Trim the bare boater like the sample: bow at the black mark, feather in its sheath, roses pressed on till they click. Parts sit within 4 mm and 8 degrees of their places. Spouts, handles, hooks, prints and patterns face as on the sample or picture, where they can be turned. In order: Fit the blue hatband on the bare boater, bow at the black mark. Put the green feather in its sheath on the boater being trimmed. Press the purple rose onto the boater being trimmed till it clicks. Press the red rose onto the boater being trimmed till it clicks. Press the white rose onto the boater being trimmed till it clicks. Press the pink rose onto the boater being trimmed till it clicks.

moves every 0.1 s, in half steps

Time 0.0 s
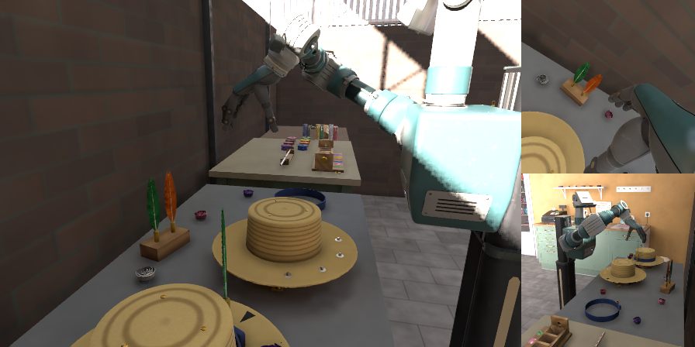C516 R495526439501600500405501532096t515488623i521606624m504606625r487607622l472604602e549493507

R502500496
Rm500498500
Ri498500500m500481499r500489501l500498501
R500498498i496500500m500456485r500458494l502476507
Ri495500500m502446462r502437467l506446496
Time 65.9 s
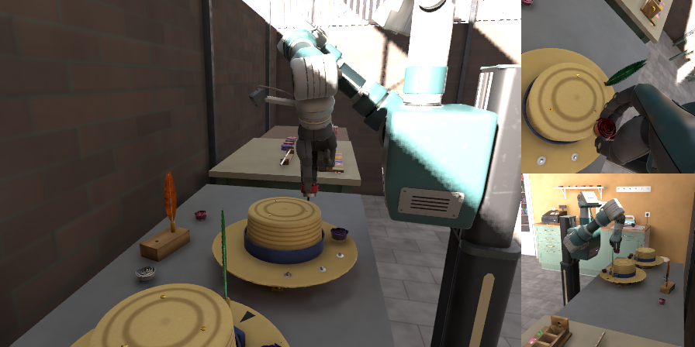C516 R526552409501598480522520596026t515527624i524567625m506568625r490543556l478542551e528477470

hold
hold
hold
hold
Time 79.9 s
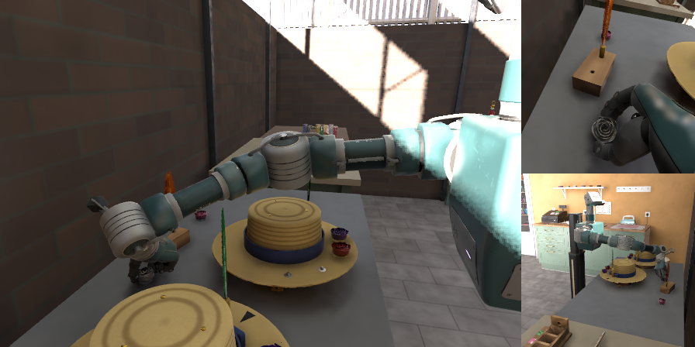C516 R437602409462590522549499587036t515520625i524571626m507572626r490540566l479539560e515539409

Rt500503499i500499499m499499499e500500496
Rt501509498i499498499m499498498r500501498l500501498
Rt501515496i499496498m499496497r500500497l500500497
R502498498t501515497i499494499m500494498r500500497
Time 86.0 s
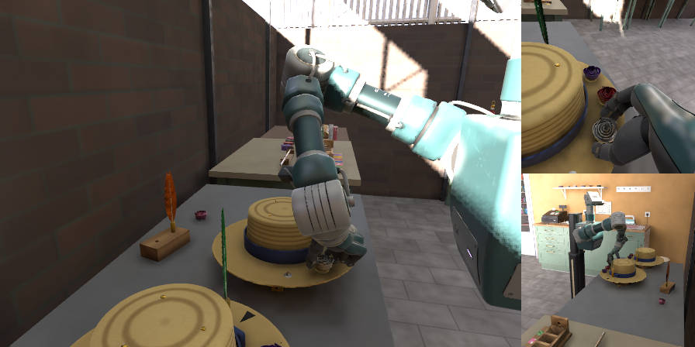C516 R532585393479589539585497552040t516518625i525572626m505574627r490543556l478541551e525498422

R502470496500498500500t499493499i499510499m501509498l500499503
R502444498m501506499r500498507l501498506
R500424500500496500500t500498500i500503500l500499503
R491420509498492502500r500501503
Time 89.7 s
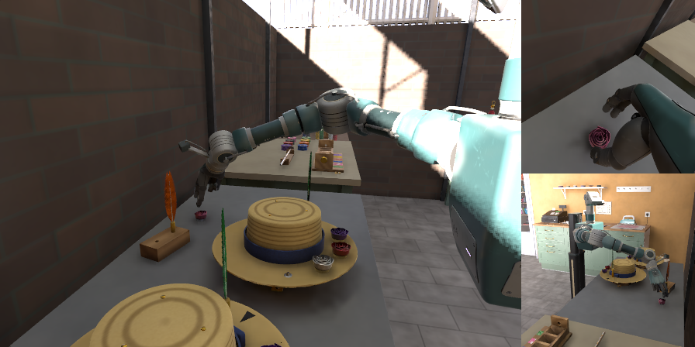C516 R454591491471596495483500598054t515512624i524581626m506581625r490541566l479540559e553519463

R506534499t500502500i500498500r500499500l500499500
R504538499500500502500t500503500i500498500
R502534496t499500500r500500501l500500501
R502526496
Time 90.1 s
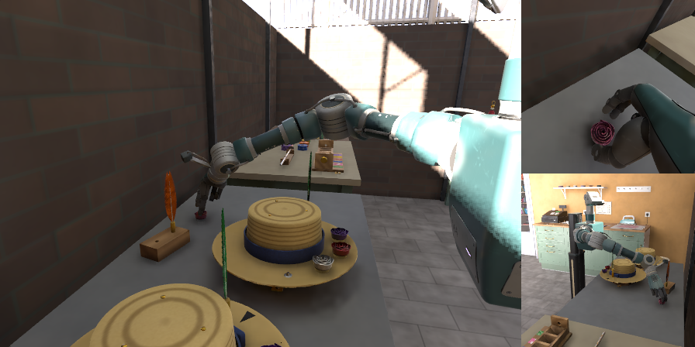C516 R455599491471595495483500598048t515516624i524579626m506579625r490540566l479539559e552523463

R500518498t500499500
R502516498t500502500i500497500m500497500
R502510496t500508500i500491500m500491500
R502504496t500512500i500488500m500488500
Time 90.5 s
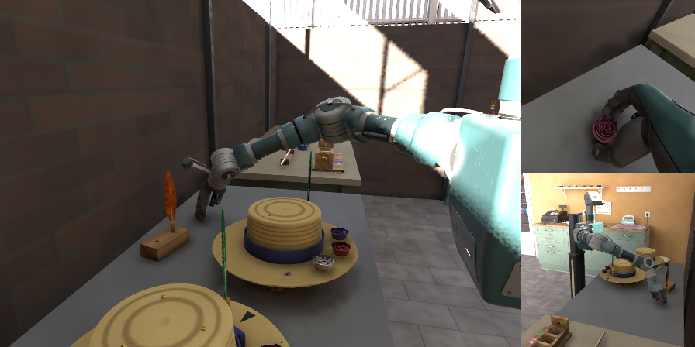C516 R455603491470595495483500598042t515518625i524575626m506575626r490540566l479539560e551525463

Rt500511500i500488500m500488500
Rt500502499i500499499m500499499
Rt501508498i499498499m500498498r500500498l500500499
Rt501515496i499496498m500496497r500500497l501500497
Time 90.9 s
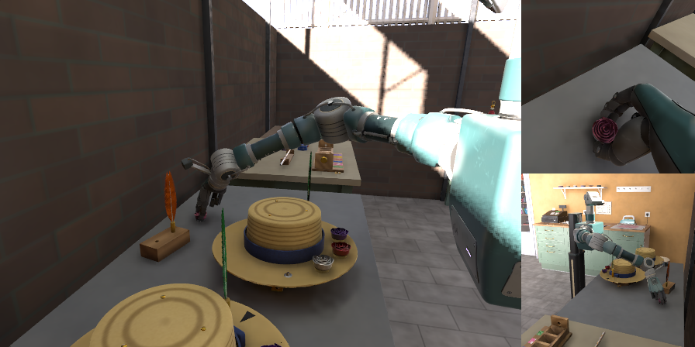C516 R455603491470595495483500598035t515521625i524570626m506571626r490540566l478539560e551525463

R500496498t501515497i499494499m500494498r500500497
R500484498t501515497i499492498m500492498r500500497l501501497
R500470498r500500497
R502452496500502500500t501513497r500500497l500500498
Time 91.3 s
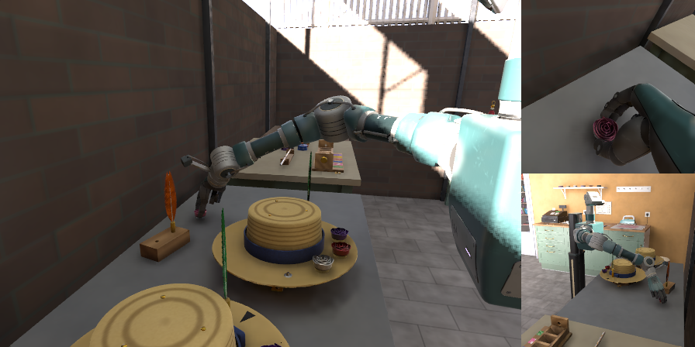C516 R455600491470595495483500598030t515524624i523569625m506570625r490540562l479540556e552524463

R505440491500504500500r500500497l500500498
R514434471496506498500
R522436452493510495500r500501497l500501498
R528438433491512493500e508456497
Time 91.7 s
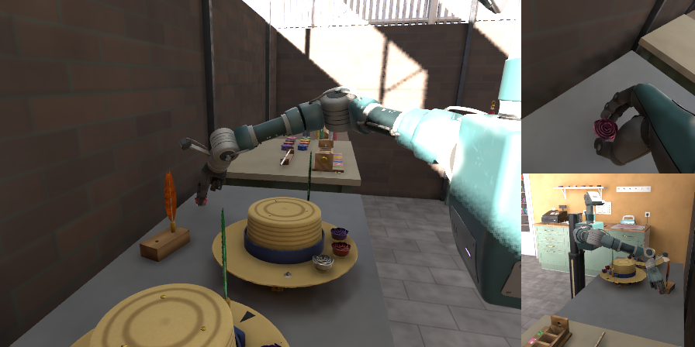C516 R457587486472596494488503599028t515525624i523568625m506568625r490540559l479540553e555517464

R534440420489514491500
R537444412487514490500t501513497i500493499m500493498r499501498l500501498
R539448410485514492500
R541452410487514492500
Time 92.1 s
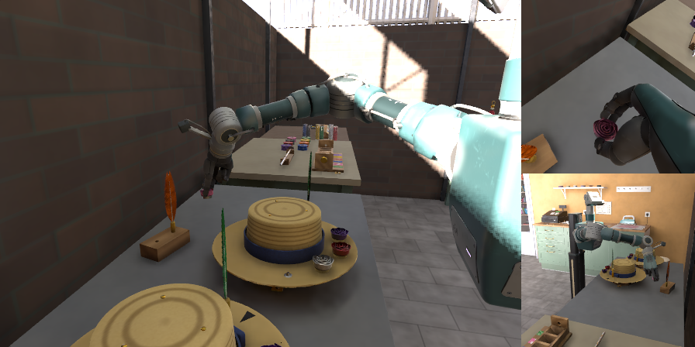C516 R465575468476596488498512599027t515525624i524567625m507568625r490542556l478542551e558508464

R541454408489516493500m499494498r500502499
R540458404489516495500
R540462402489516495500
R542466402491518495500
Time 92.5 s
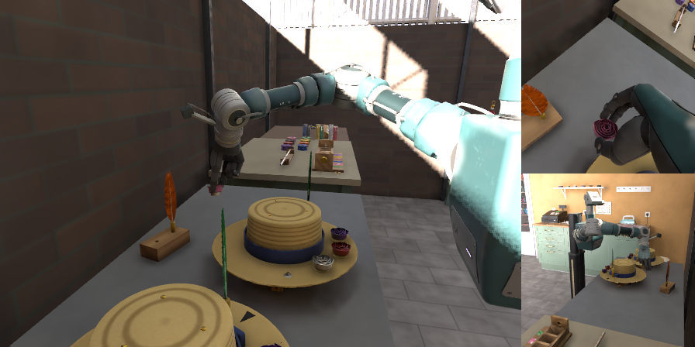C516 R474566449478596483511520597026t515526624i524567625m506567625r490543556l478542551e558502462

R544470401494520497500e486470480
R545476399496520498500e481470475
R545480397496520498500e477474473
R545484397499520496500
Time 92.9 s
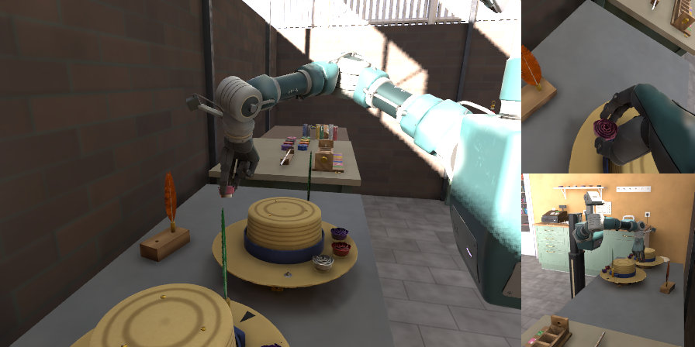C516 R483561428477596484525522594026t515526624i524567625m506567625r490543556l478542551e555496457

R547484397500522498500
R551488397502522498500
R555490400506524499500e464466447
R560494405510526499500e467444427
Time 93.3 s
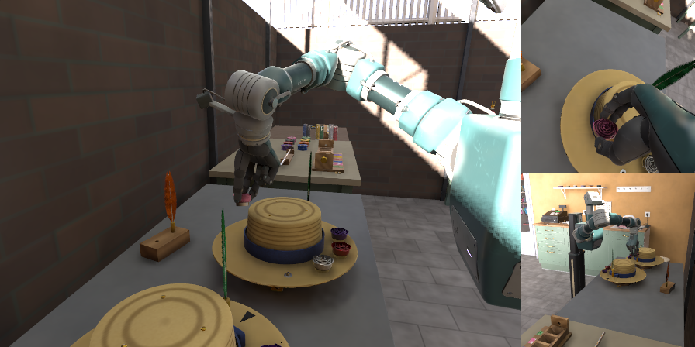C516 R494558408475596491540519589026t515526624i524567625m506567625r490543556l478542551e548490448

R567498410516528500500e466444419
R570506424520528498500e463464423
R568520440522528499500e457492436
R558542455520526498500e450512444
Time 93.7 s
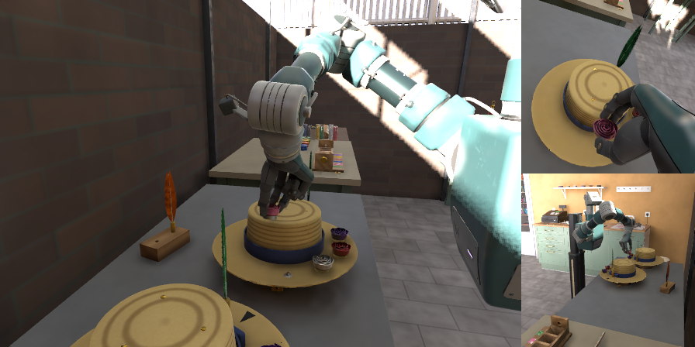C516 R506558394474596507556509583026t515526624i524567625m506567625r490543556l478542551e540481432

R547562465516522498500
R531570476510518497500
R518566486504512499500
R507550493502506498500
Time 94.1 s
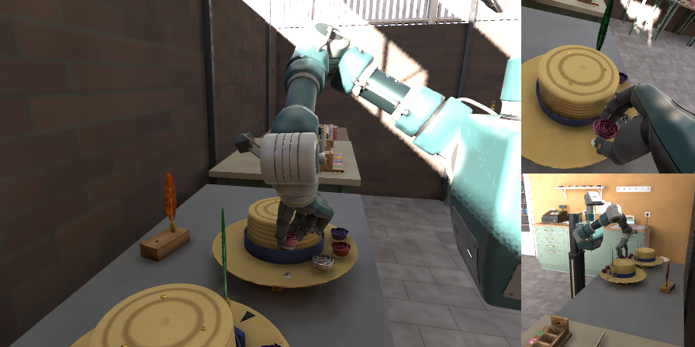C516 R515572389477595522568499573026t515526624i524567625m506567625r490543556l478542551e531487423

R502532496500504500500
R502514496
hold
hold
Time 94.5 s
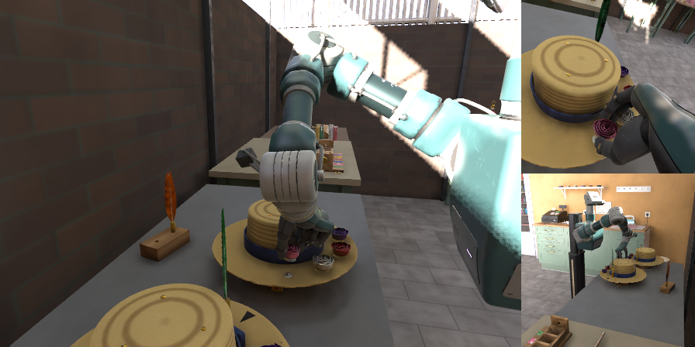C516 R515577388478595522569499572026t515526624i524567625m506567625r490543556l478542551e529490422

Rt500511497
R500502498t500514497i499492498m500493498
R498512498502500498500t501520495i499489497m500490497
R497524496502500496500t502521494m500490496
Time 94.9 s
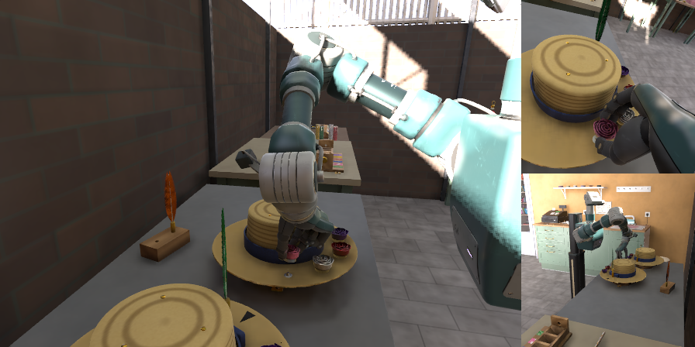C516 R515578389478595523569499572025t514527624i524566625m506567625r490543556l478542551e528491422

R497530496t503523494i498488497m499488496
R499530496t503522493
R502524498t503523493
R502518498
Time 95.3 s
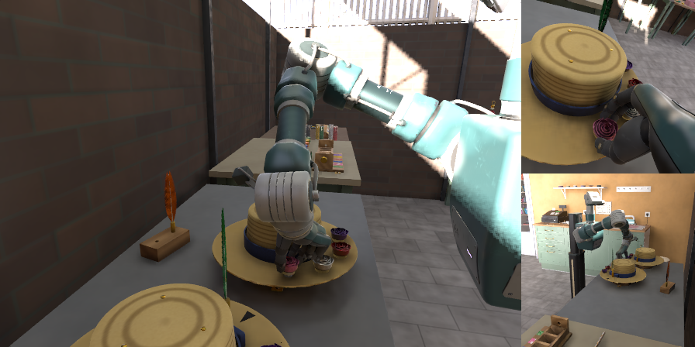C516 R515584388480595523569497572026t515526624i524567626m505567625r490543556l478542551e525495420

R500516498
R500516496
R500516496
R500520498
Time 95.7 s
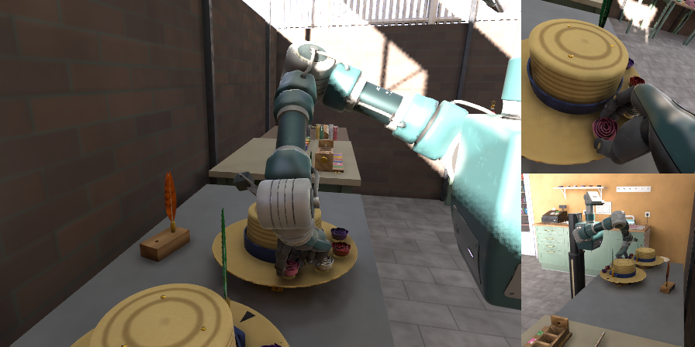C516 R515586388479595524569497572028t516525624i524568626m505568625r490543556l478542551e524497420

R498520498
R498518498
R498510498t501523493i498486496m500487496
R498504498t501525493i498485496
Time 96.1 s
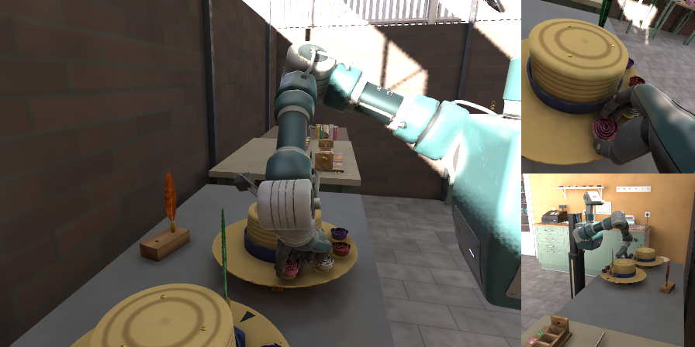C516 R515586388479595524569497572030t516524624i525569626m505569625r490543556l478542551e524497420

R498498498
R498494498
R498494498
Rt502527492m501485495
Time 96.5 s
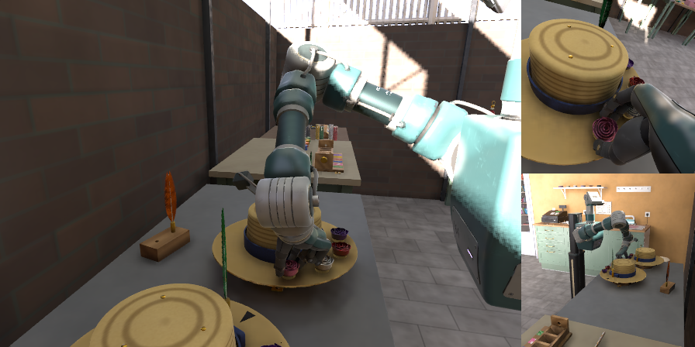C516 R515586388480595523569497572032t515522625i525570626m505570626r490543556l478542551e525496420

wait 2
R498498498t501514497i498492498m500492497
Rt499500500i499500500m499500500
Rt500499500i500501500m500501500
Rt500499500i500501500m500501500
Rt501498500i500501500m500501500
R500498498t501500500m500499500
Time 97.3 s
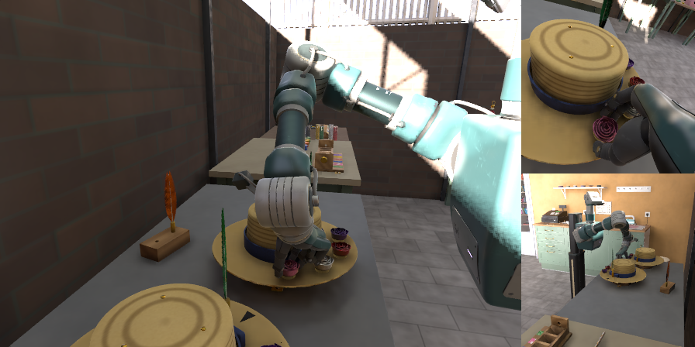C516 R515585388480595523569498572037t515520625i525573626m505573626r490543556l478542551e525496420

R500486498t500495499i500506499m500505499r500499502l500499501
R500470496t500491500i500510499m501511499r500498504l500498504e510478499
R501454492t500490500i499511499m502514498r500497505l500499503e514470498
R502444482500500498500t500494500i499506500m501507500r500499506l501499505e515468494
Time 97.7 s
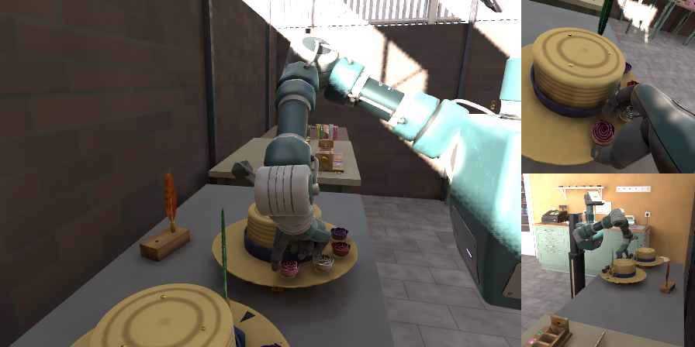C516 R514580388479595523569498572055t515512625i524582625m506583625r490541559l478540554e527492420

R503442458500502498500m501501500
R502446434500502496500r500501503l500500503
R499458423r500500502l500500502
R499470427500500500500r500500502e486502452
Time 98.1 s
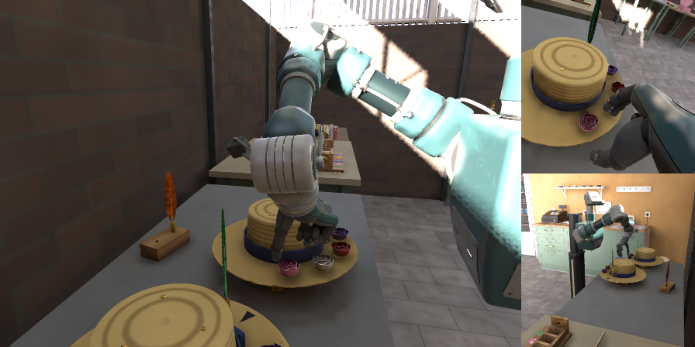C516 R514569376482596523570496571059t515510624i524584626m507584625r490541564l478540558e527487412

R500480448500498504500e486514470
R502488468r500499501l501500501e488516486
R502496484e491512493
hold
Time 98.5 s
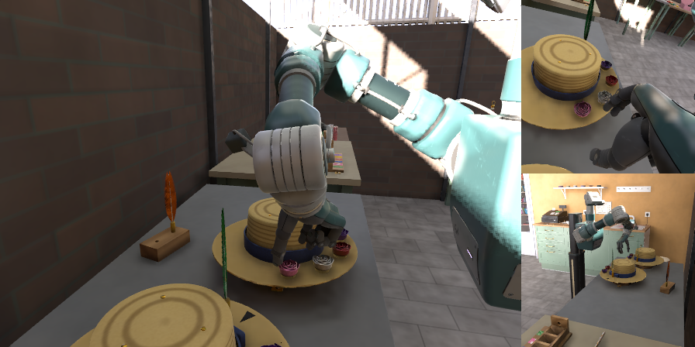C516 R514566368480595523569497572059t515510624i524584626m507584625r490540566l479540559e524490407

hold
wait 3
R500500500
hold
hold
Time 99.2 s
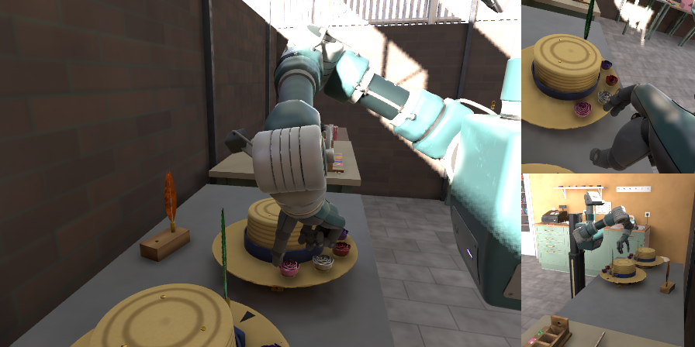C516 R514566368480595523569497572059t515510624i524584626m507584625r490540566l479540559e524490407

R502500498502500500500
hold
hold
hold
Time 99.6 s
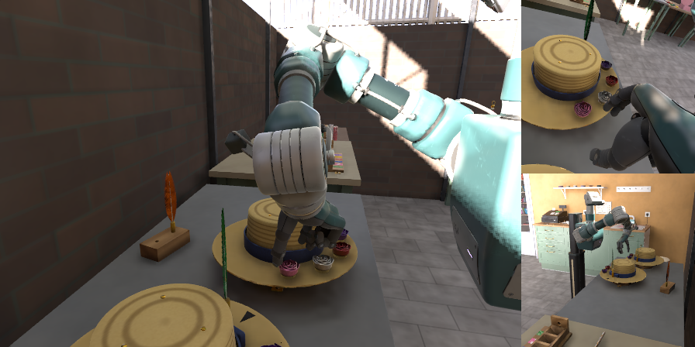C516 R514566368480595523569497572059t515510624i524584626m507584625r490540566l479540559e524490407

hold
hold
hold
hold
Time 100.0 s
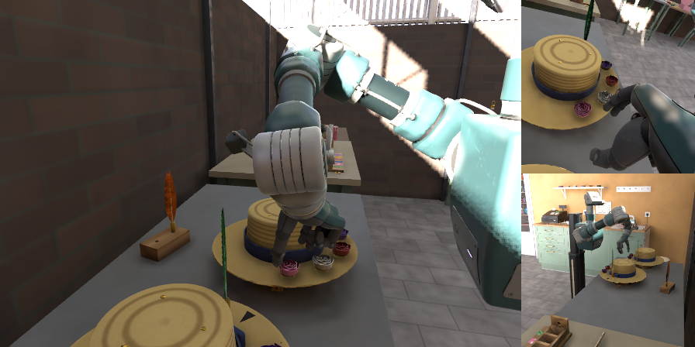C516 R514566368480595523569497572059t515510624i524584626m507584625r490540566l479540559e524490407

hold
